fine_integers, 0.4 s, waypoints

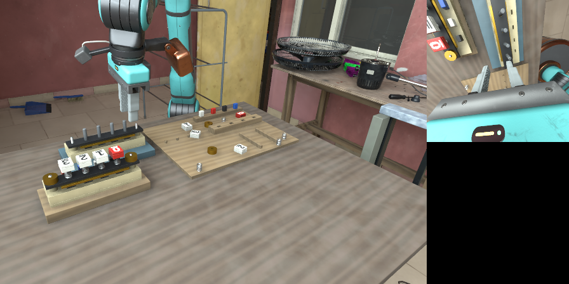R 462 -585 127, -15 4 -99, -96 24 15, 37. Camera 1017 -971 402, -55 69 -47, 77 64 5
46166,-58531,12744,18667,-24016,-1881,3710

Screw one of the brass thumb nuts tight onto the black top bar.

56814,-45961,9102,18994,-24482,-781,3710
